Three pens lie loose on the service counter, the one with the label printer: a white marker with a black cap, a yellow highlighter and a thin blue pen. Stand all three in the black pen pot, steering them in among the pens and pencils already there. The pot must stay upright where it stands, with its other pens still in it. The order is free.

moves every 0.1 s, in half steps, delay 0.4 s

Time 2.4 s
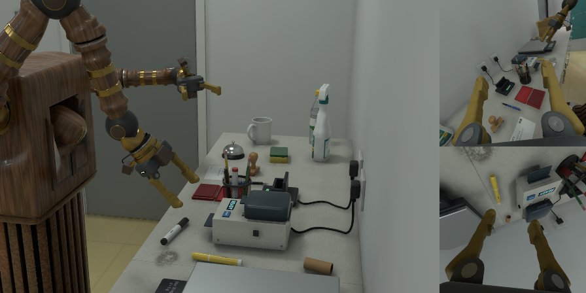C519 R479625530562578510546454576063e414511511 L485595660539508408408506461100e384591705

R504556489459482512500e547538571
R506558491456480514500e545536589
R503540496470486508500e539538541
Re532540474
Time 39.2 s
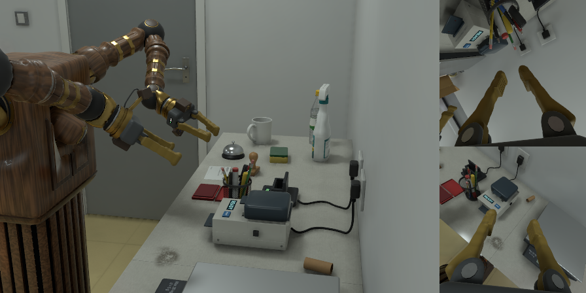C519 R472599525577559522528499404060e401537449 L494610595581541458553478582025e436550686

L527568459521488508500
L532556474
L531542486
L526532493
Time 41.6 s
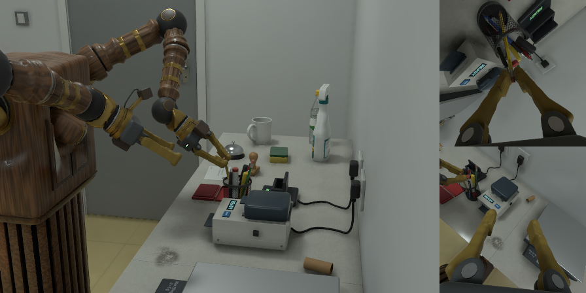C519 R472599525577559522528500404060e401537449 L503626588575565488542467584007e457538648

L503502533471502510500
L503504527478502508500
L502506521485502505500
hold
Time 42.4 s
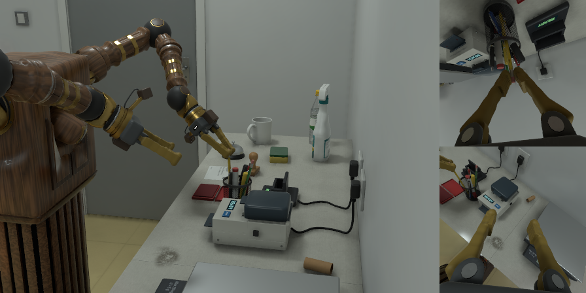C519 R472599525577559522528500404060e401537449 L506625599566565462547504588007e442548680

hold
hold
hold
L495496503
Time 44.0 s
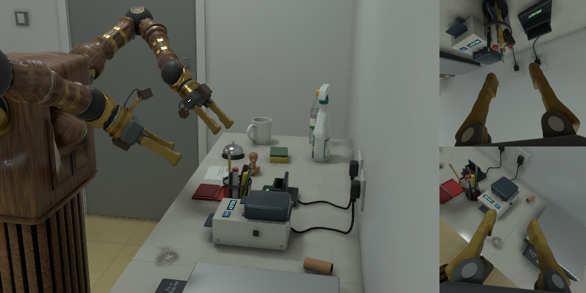C519 R472599525577559522528500404060e401537449 L500606607566565462547505588061e427539688

hold
hold
L495496505
hold
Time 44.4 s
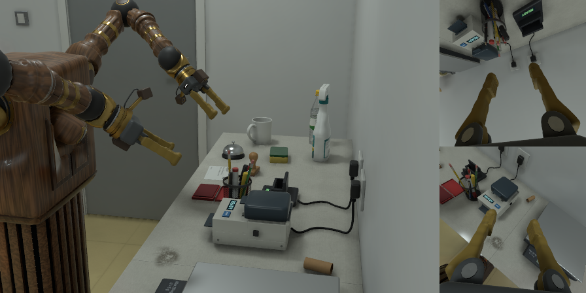C519 R472599525577559522528500404060e401537449 L498598613566565462547505588061e416533691

hold
hold
L495498505
hold
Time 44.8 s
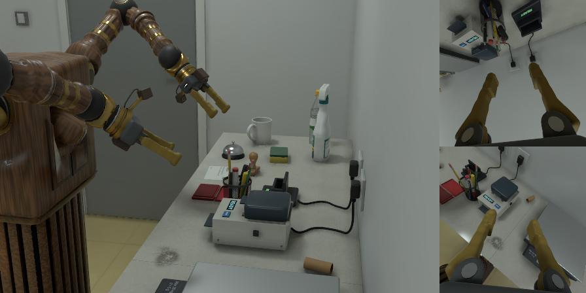C519 R472599525577559522528500404060e401537449 L499598613566565462547504588061e415532691

hold
hold
hold
hold
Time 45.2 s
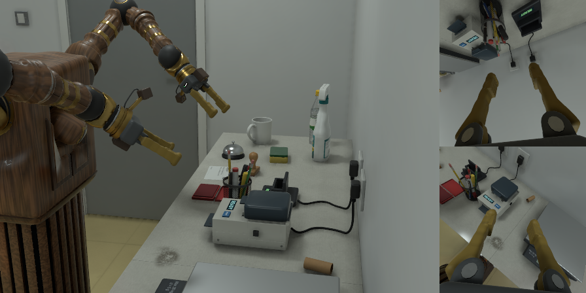C519 R472599525577559522528500404060e401537449 L498598613566565462547504588061e415532690

done
